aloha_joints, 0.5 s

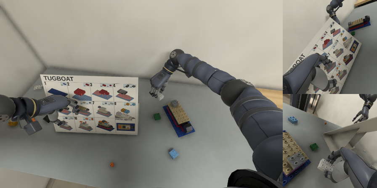R joints 62 26 -69 51 103 -86 -101, 565 -165 72, -1 2 -100, -48 88 2, 26, tips 15 26 125, 24 66 126, 6 67 125, -10 41 58, -22 41 53. L joints 78 82 -94 133 67 -44 18, 408 242 192, 0 0 -100, -77 64 0, 43, tips 15 -18 124, 24 -76 125, 7 -76 125, -10 -41 66, -21 -39 60. Torso joints 723. Base. Camera 125 -9 666, 60 -8 -79, -13 -99 0
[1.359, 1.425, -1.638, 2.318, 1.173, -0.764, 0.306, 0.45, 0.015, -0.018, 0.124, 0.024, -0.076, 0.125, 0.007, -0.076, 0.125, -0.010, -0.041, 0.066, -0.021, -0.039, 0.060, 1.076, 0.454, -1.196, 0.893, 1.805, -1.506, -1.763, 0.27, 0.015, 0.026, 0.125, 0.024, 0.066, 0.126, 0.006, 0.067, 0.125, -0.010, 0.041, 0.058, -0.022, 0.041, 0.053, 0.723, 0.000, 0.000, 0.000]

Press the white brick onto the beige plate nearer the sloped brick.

[1.359, 1.425, -1.638, 2.316, 1.173, -0.763, 0.305, 0.45, 0.015, -0.018, 0.124, 0.024, -0.076, 0.125, 0.007, -0.076, 0.125, -0.010, -0.041, 0.066, -0.021, -0.039, 0.060, 0.948, 0.898, -1.150, 1.522, 1.869, -1.321, -1.412, 0.12, 0.018, 0.056, 0.114, 0.022, 0.050, 0.121, 0.005, 0.052, 0.119, -0.010, 0.043, 0.056, -0.021, 0.042, 0.051, 0.723, 0.000, 0.000, 0.000]
